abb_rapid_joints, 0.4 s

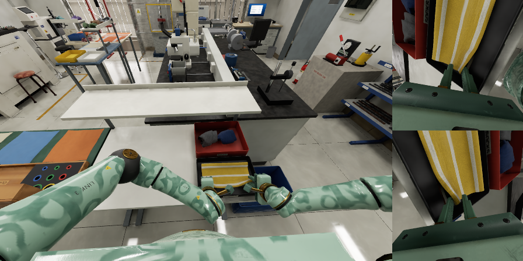R joints 55 60 -119 117 2 -64 42, 341 -283 52, 63 5 -78, 78 -3 63, 22. L joints 61 -6 -124 90 48 -99 65, 339 -63 53, 63 -4 -78, -78 -1 -63, 22. Torso joints 451. Base. Head -3 48. Camera 112 -4 687, 67 -3 -74, -5 -100 0
T_ROB_R: MoveAbsJ [54.8,60.3,-118.7,116.6,1.6,-63.8,41.5], vmax, fine, tool0;
T_ROB_R: g_MoveTo 21.9;
T_ROB_L: MoveAbsJ [60.9,-6.0,-124.2,89.9,48.2,-98.6,65.3], vmax, fine, tool0;
T_ROB_L: g_MoveTo 22.1;
Set_torso [450.9];
Set_base [0.0,0.0,0.0];
Set_head [-2.9,47.9];

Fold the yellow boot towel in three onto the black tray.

T_ROB_R: MoveAbsJ [55.5,64.7,-118.6,123.6,2.9,-66.9,39.7], vmax, fine, tool0;
T_ROB_R: g_MoveTo 25.9;
T_ROB_L: MoveAbsJ [61.8,-4.8,-121.7,96.7,52.1,-106.4,68.3], vmax, fine, tool0;
T_ROB_L: g_MoveTo 26.1;
Set_head [-3.1,48.0];
